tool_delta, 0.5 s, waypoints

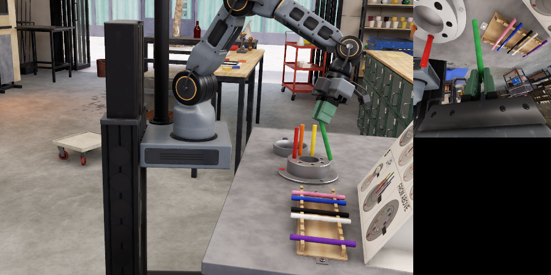R 314 281 1194, -36 89 -29, 44 -11 -89, 11. Base. Camera 1330, 1 28 96, 100 -3 0

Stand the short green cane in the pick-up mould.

R564438472500468481489 B500500500
